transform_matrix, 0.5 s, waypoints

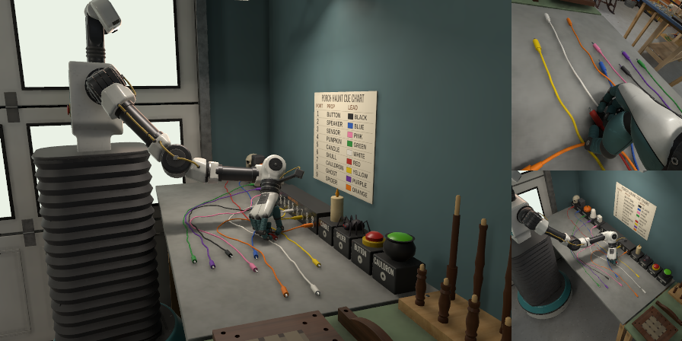R 425 -575 0, 16 -19 -97, -86 -50 -5, 14, tips 18 26 106, 18 67 108, 6 43 74, -10 41 66, -21 39 60. Base. Camera -75 -1548 419, 41 89 -19, 91 -42 -2
matrix: 0.474 -0.865 0.164 0.425 -0.846 -0.499 -0.187 -0.575 0.244 -0.050 -0.969 0.000; gripper: 0.014; thumb: 0.018 0.026 0.106; index: 0.018 0.067 0.108; middle: 0.006 0.043 0.074; ring: -0.010 0.041 0.066; little: -0.021 0.039 0.060
base: 0.000 0.000 0.000

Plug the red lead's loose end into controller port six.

matrix: 0.473 -0.866 0.165 0.425 -0.848 -0.498 -0.182 -0.575 0.240 -0.054 -0.969 -0.008; thumb: 0.017 0.026 0.106; middle: 0.006 0.043 0.075; ring: -0.010 0.040 0.065; little: -0.021 0.039 0.059
base: 0.000 0.000 -0.001
